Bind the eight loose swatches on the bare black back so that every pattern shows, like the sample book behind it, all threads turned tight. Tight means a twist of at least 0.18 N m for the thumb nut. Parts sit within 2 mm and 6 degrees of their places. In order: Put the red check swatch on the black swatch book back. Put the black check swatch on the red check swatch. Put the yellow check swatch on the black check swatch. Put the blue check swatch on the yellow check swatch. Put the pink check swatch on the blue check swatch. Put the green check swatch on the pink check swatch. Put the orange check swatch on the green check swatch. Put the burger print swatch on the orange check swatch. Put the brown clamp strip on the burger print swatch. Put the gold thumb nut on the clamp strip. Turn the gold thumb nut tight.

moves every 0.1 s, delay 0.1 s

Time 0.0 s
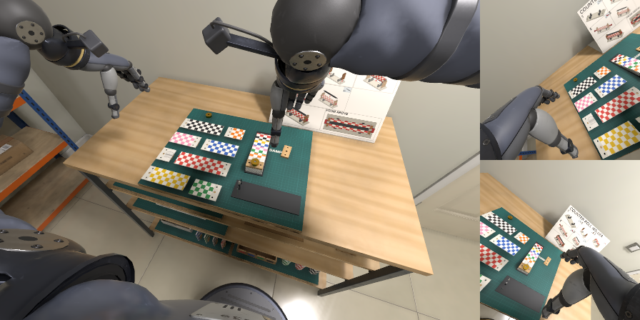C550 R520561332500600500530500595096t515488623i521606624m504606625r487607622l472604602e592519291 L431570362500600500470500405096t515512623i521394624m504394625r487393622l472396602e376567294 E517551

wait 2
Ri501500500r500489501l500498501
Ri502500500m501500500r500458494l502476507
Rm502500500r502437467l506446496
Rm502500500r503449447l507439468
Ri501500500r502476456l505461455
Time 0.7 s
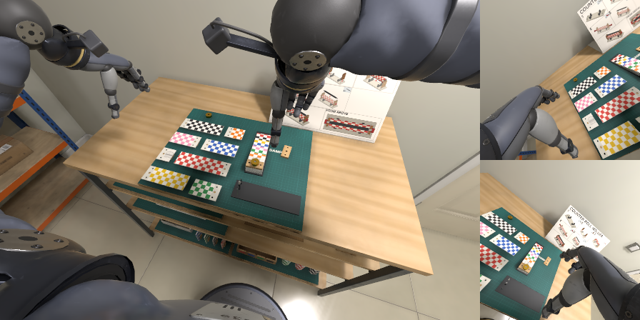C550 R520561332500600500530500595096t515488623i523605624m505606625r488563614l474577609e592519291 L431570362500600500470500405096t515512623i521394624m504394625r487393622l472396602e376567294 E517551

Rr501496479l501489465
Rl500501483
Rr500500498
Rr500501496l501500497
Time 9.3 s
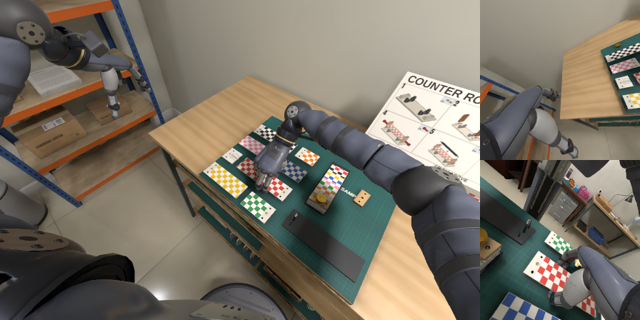C550 R524630340498600498433497426053t515512624i524580625m506580625r490540566l478539559e582574298 L431570362500600500470500405096t515512623i523394624m506394625r490460567l479461560e376567293 E517551

Rt501511499i500498499m500496499r500500497l501500497
Rt501512499i500495500m500495499
Rr500500497l501500497
R500496499t500512499i499493500m500493499r500500497l501500498
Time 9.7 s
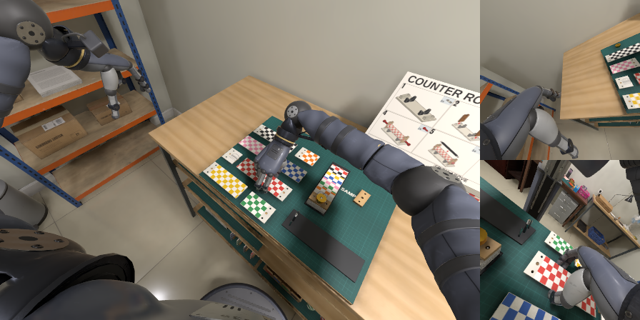C550 R524630340498600498433497426052t515514624i524581625m506581625r490540564l479539557e582574298 L431570362500600500470500405096t515512623i523394624m506394625r490460567l479461560e376567293 E517551

R500490499l501500498
R500480500r500500497l500500498
R501472500500502500500
R503471496500508500500t501512499r500501497l500500498
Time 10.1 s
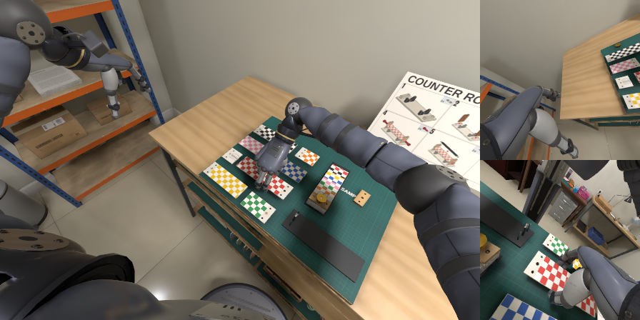C550 R524626340498600498433497426052t515513624i523580626m507580625r490540561l479539555e583573298 L431570362500600500470500405096t515512623i523394624m506394625r490460567l479461560e376567293 E517551

R505476492500517500500
R509485486501530500500e545497478
R512493482501541500500r499501498l500501499
R514498478500547501500
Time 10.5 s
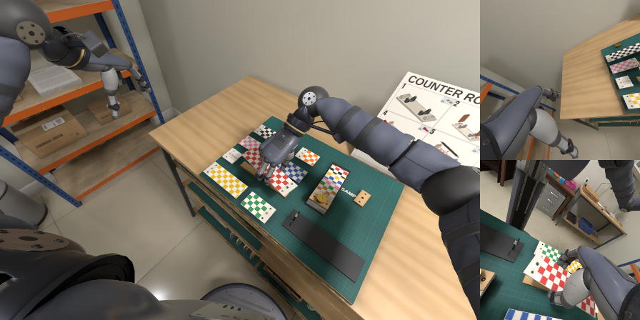C550 R526616337498600499417498445052t515513624i523580626m507580625r490541558l479539553e595570294 L431570362500600500470500405096t515512623i523394624m506394625r490460567l479461560e376567293 E517551

R514499477500549501500
R512499478501547501500r500502499l500501499
R510499479501545501500
R510499479500543501500
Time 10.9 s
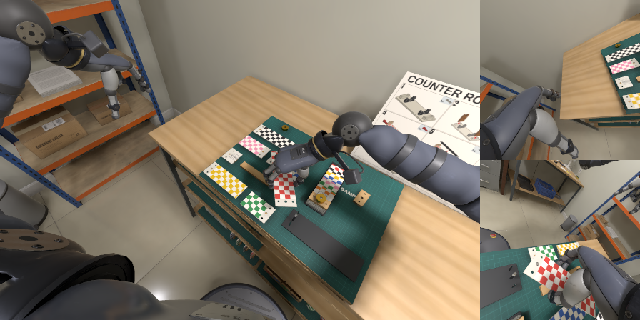C550 R531615328498600502401498511051t515513624i523580626m507580625r490542556l478540552e616570276 L431570362500600500470500405096t515512623i523394624m506394625r490460567l479461560e376567294 E517551

R510499480500542501500
R510500481500542500500e511509478
R511500481500544500500
R512499481501547500500
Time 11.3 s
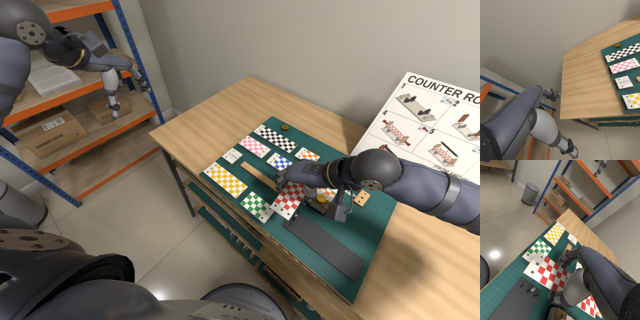C550 R536615319499600504425497567051t515513624i523580626m507580625r490543556l478541551e625570263 L431570362500600500470500405096t515512623i523394624m506394625r490460567l479461560e376567294 E517551

R512499480501549499500
R513499479500550499500
R513499479500551499500
R512500480500549499500e469518531
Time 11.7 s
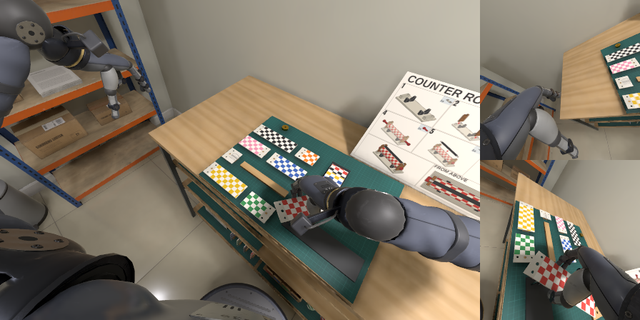C550 R541615311502600504486496599051t515513624i523580626m507580625r490543556l478541551e622579263 L431570362500600500470500405096t515512623i523394624m506394625r490460567l479461560e376567294 E517551

R508500484499539499500e478486539
R506500489499528498500e486450545
R507501491499523497500e487436543
R508501492499522498500e484445533
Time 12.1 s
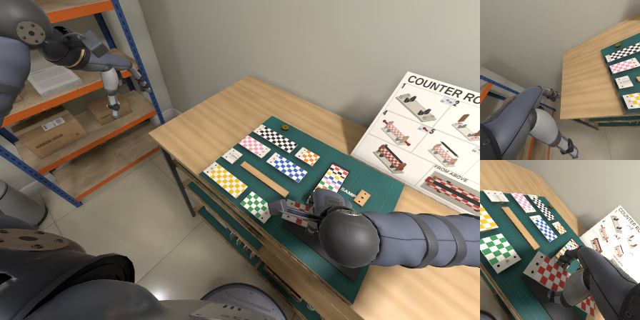C550 R545614303503600503542496591051t515513624i523580626m507580625r490543556l478541551e613575277 L431570362500600500470500405096t515512623i523394624m506394625r490460567l479461560e376567294 E517551

R507502493499519498500e485463523
R505505494499515498500e486476517
R503507497499508499500e490485510
R501507499e494491505
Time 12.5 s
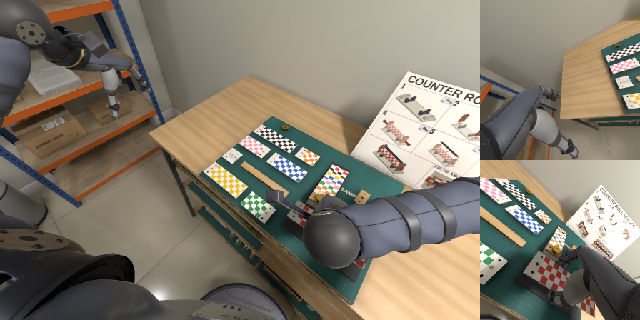C550 R548616300506600502565495576051t515513624i523580626m507580625r490543556l478541551e607558288 L431570362500600500470500405096t515512623i523394624m506394625r490460567l479461560e376567293 E517551

R501505500e498494502
R500503500e499494502
R500502500e497495502
Re498498501
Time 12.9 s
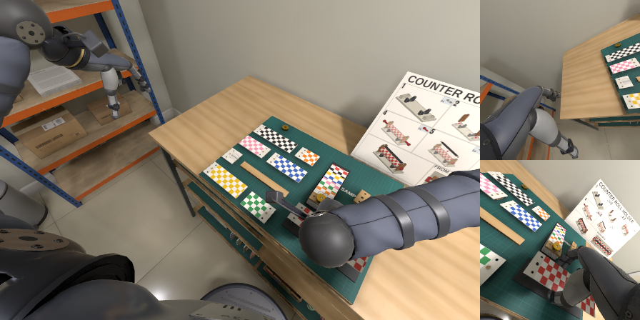C550 R548618300506600501566496575051t515513624i523580626m507580625r490543556l478541551e606555289 L431570362500600500470500405096t515512623i523394624m506394625r490460567l479461560e376567293 E517551

hold
hold
R500500500500500501500e500496500
R500501500500500502500e502494499
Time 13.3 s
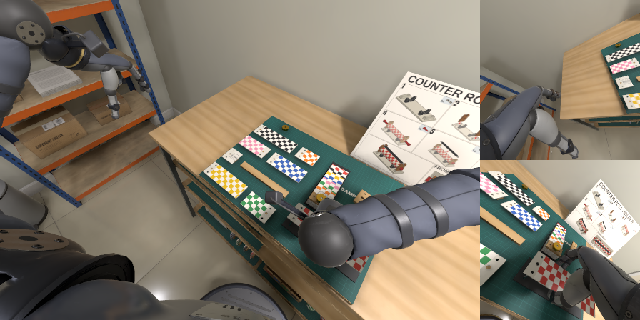C550 R548618300506600501566496575051t515513624i523580626m507580625r490543556l478541551e605554289 L431570362500600500470500405096t515512623i523394624m506394625r490460567l479461560e376567293 E517551

R500503500500499502500e502493499
R500504500500499502500e503493499
R501504500e501494500
R501503500e499499500
